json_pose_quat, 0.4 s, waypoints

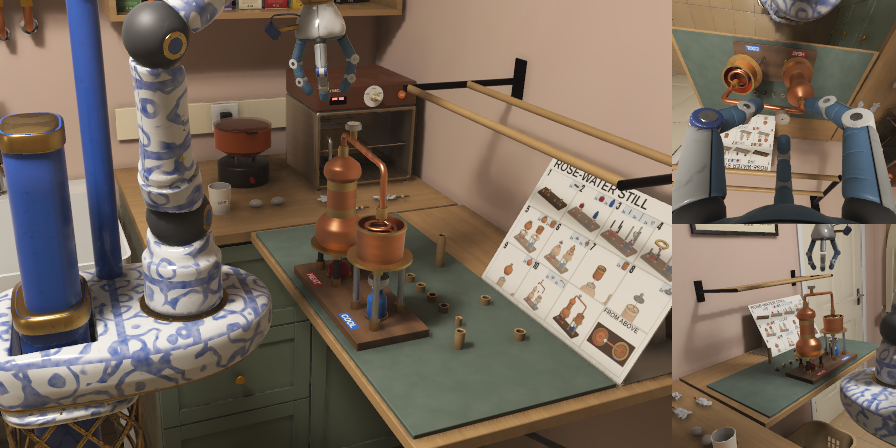R 330 11 427, 11 -1 -99, 37 93 3, 54, tips 0 -35 147, 30 17 146, -31 17 146. Base. Camera -116 -1215 708, 33 86 -38, 94 -35 3
{"arm": {"position": [0.330, 0.011, 0.427], "rotation": [0.056, 0.192, 0.980, 0.005], "gripper": 0.054, "thumb": [0.000, -0.035, 0.147], "index": [0.030, 0.017, 0.146], "middle": [-0.031, 0.017, 0.146]}, "base": [0.000, 0.000, 0.000]}

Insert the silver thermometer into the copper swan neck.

{"arm": {"position": [0.288, 0.010, 0.444], "rotation": [0.094, 0.192, 0.977, 0.015], "thumb": [0.000, -0.035, 0.146]}}
